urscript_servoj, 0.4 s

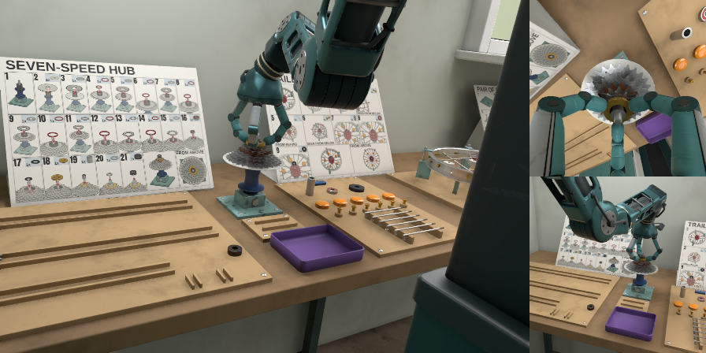R joints 25 29 78 28 -78 135, 562 -163 132, 0 0 -100, -93 -37 0, 34, tips 0 -26 136, 22 13 136, -22 12 135. Torso joints 776. Base. Camera -198 317 367, 79 -53 -32, -52 -84 11
servoj([0.4277, 0.5097, 1.3556, 0.4961, -1.3673, 2.3571])
rq_move(196)
set_thumb([0.000, -0.026, 0.136])
set_index([0.022, 0.013, 0.136])
set_middle([-0.022, 0.012, 0.135])
set_torso([0.776])
set_base([0.000, 0.000, 0.0000])

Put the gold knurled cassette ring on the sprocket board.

servoj([0.4157, 0.4945, 1.3816, 0.4343, -1.3247, 2.4717])
rq_move(221)
set_thumb([0.000, -0.019, 0.132])
set_index([0.013, 0.007, 0.131])
set_middle([-0.013, 0.008, 0.131])
set_base([0.000, 0.000, -0.0002])
